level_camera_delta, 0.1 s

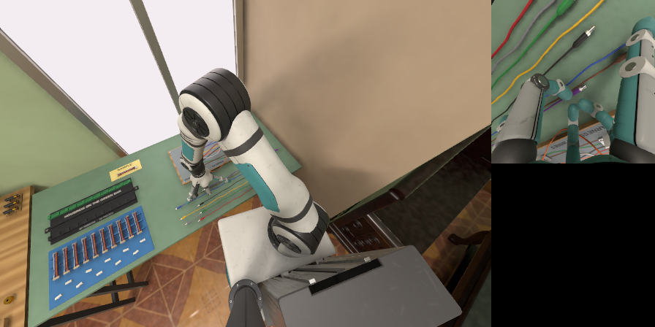R -199 813 358, 4 100 -3, -50 5 87, 16, tips 0 -16 133, 111 -36 131, 9 13 133, -9 13 133, -113 -36 129. Base. Camera 832, 0 85 52, 100 0 0

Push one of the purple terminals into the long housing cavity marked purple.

R499516499499499499501t500500500i502499498m501501500r500499500l500500500 B500500500
